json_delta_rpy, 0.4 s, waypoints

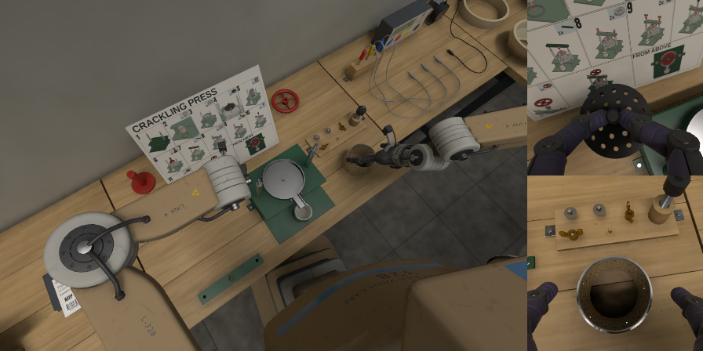R 414 -282 113, 50 3 -87, 6 -100 0, 114, tips 0 -66 146, 0 65 147. L 485 170 184, 53 -3 -85, -8 -100 -2, 7, tips 0 11 145, 0 -13 146. Base. Camera 208 169 855, 31 -13 -94, -34 -94 1

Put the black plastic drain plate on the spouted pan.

{"right": {"position": {"x": 0.0, "y": -0.7, "z": -0.2}, "rotation": {"roll": 0.1, "pitch": 0.0, "yaw": 0.0}, "grip": 0.91, "thumb": {"thumb_x": 0.0, "thumb_y": 0.7, "thumb_z": -0.1}, "index": {"index_x": 0.0, "index_y": 0.3, "index_z": -0.1}}, "left": {"position": {"x": -21.1, "y": -120.2, "z": 9.3}, "rotation": {"roll": 0.8, "pitch": 0.4, "yaw": -13.9}, "grip": 0.00, "thumb": {"thumb_x": 0.0, "thumb_y": -19.1, "thumb_z": -10.6}, "index": {"index_x": 0.0, "index_y": 30.0, "index_z": -17.1}}}
